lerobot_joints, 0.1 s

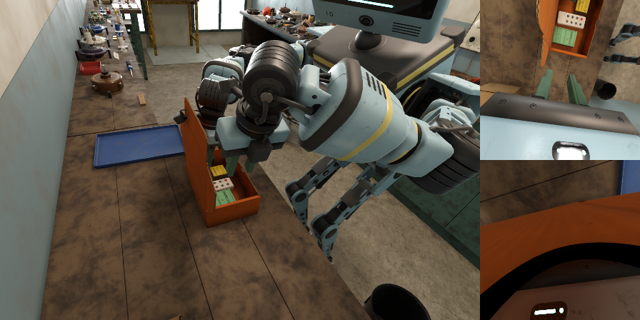R joints 118 4 -85 62 79 -90 59, 625 -6 85, 13 -1 -99, -3 -100 0, 33. L joints 131 33 -77 64 102 -101 -57, 629 230 250, 3 -26 -97, -100 3 -4, 30. Torso joints 355. Base. Camera 800 556 574, -36 -68 -64, -91 41 7
{"right_j1.pos": 118.5, "right_j2.pos": 4.4, "right_j3.pos": -84.7, "right_j4.pos": 62.0, "right_j5.pos": 79.1, "right_j6.pos": -89.7, "right_j7.pos": 58.9, "right_grip.pos": 30, "left_j1.pos": 131.0, "left_j2.pos": 33.0, "left_j3.pos": -77.0, "left_j4.pos": 63.8, "left_j5.pos": 101.6, "left_j6.pos": -100.8, "left_j7.pos": -57.3, "left_grip.pos": 27, "t1.pos": 354.7, "forward.pos": 0.0, "left.pos": 0.0, "turn_left.pos": 0.0}

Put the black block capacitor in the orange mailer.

{"right_j1.pos": 115.1, "right_j2.pos": 3.3, "right_j3.pos": -85.6, "right_j4.pos": 59.2, "right_j5.pos": 76.6, "right_j6.pos": -86.4, "right_j7.pos": 57.5, "right_grip.pos": 28, "left_j1.pos": 129.9, "left_j2.pos": 26.0, "left_j3.pos": -77.9, "left_j4.pos": 50.0, "left_j5.pos": 98.2, "left_j6.pos": -99.6, "left_j7.pos": -65.2, "left_grip.pos": 27, "t1.pos": 354.7, "forward.pos": 0.1, "left.pos": -0.1, "turn_left.pos": 0.0}
